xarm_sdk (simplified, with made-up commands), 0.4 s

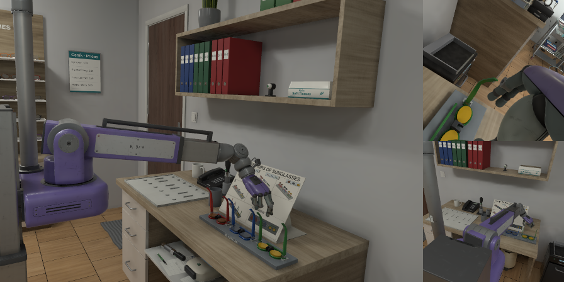R 687 -209 184, 16 0 -99, -2 -100 0, 55, tips 15 12 122, 24 82 123, 7 82 123, -9 31 78, -18 32 70. Base. Camera -136 -1061 618, 55 82 -15, 83 -56 4
arm.set_servo_cartesian([687.3, -209.1, 183.9, -180.0, -9.3, -0.9])
arm.set_gripper_position(503)
arm.move_thumb(15.0, 12.2, 122.5)
arm.move_index(23.9, 82.4, 123.1)
arm.move_middle(6.6, 82.3, 123.2)
arm.move_ring(-9.0, 31.4, 78.3)
arm.move_little(-18.0, 32.0, 69.7)
base.move(0.0, 0.0, 0.0)

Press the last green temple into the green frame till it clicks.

arm.set_servo_cartesian([693.1, -208.6, 171.5, -180.0, -9.3, -0.9])
arm.set_gripper_position(501)
arm.move_thumb(15.6, 12.0, 122.4)
arm.move_index(23.9, 82.1, 122.9)
arm.move_middle(6.6, 82.5, 123.2)
arm.move_ring(-9.1, 31.2, 77.4)
arm.move_little(-17.7, 32.1, 70.4)
base.move(0.0, -0.1, 0.0)
